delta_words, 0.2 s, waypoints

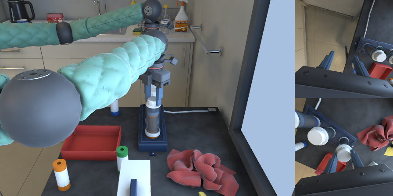R 22 441 788, 0 100 0, 73 0 -68, 41. L 21 393 1131, 0 100 0, 0 0 -100, 59. Camera 1416, 0 48 88, 100 0 0

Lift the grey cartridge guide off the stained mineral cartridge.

R up 3 tipaway 0 close 10 L right 0 tipaway 0
